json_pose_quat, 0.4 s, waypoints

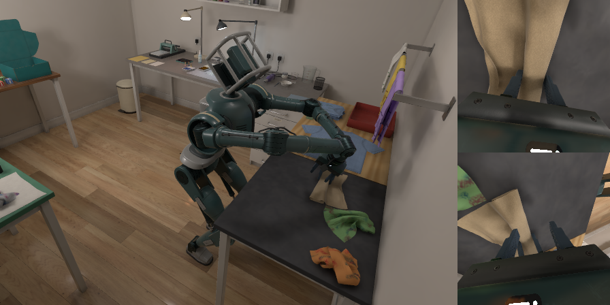R 502 12 868, -29 22 -93, -95 1 30, 62. L 524 113 779, -7 -22 -97, -100 1 7, 44. Base. Camera 576 -1010 1592, -39 73 -57, 86 50 6
{"right": {"position": [0.502, 0.012, 0.868], "rotation": [0.030, 0.680, -0.710, -0.182], "gripper": 0.062}, "left": {"position": [0.524, 0.113, 0.779], "rotation": [0.101, 0.701, -0.704, 0.052], "gripper": 0.044}, "base": [0.000, 0.000, 0.000]}

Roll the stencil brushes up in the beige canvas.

{"left": {"rotation": [0.098, 0.701, -0.704, 0.048], "gripper": 0.036}}
